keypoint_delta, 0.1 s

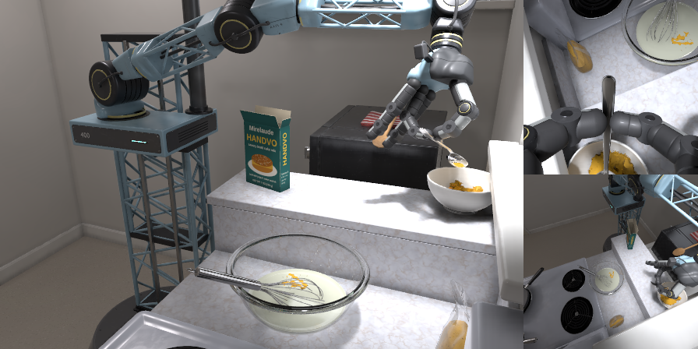R 318 239 806, -24 84 -49, -65 24 72, 2, tips 0 -16 158, 30 115 165, 0 9 160, -30 115 165. Camera 416, -1 35 93, 100 2 0

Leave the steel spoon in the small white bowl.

R502515501499502505505500498t500503499i500505495m500497498r500505495
